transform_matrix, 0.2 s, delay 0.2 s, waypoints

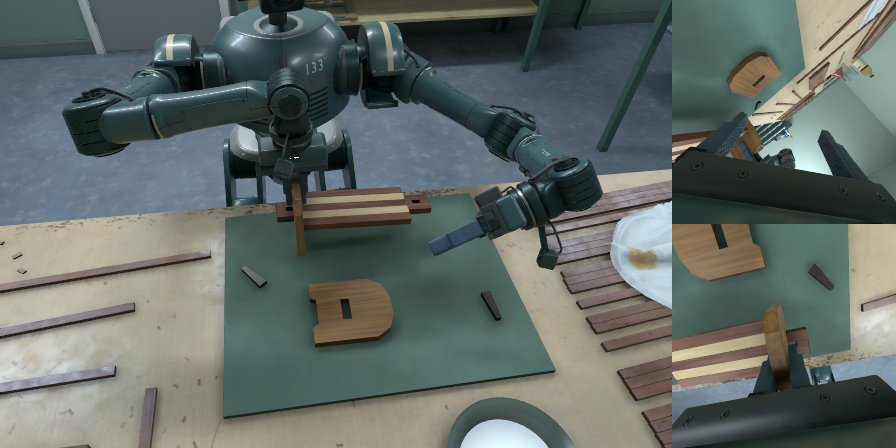R 369 -3 124, 1 -1 -100, 1 -100 1, 14. L 564 199 174, 6 -90 -43, 60 -31 74, 100. Base. Camera 1035 -25 735, -69 10 -72, 14 99 0
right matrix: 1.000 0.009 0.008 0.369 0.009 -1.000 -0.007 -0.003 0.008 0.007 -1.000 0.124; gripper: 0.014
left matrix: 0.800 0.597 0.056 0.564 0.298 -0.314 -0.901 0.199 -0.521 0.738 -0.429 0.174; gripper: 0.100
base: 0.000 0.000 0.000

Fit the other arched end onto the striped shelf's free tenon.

right matrix: 1.000 0.009 0.008 0.368 0.009 -1.000 0.001 -0.003 0.008 -0.001 -1.000 0.125; gripper: 0.000
left matrix: 0.946 0.317 -0.068 0.557 0.231 -0.805 -0.547 0.149 -0.228 0.501 -0.835 0.124
